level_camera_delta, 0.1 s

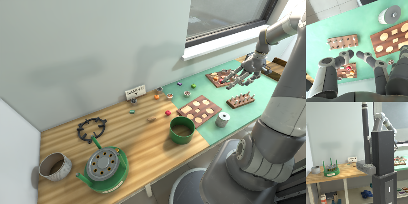R 537 550 669, 0 100 0, -99 0 -16, 6, tips 0 -21 174, 30 122 159, 0 8 174, -30 122 159. Camera 767, -3 72 69, 100 4 0

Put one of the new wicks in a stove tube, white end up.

R521505501500500499504t500500502i500503497m500511504r500503497
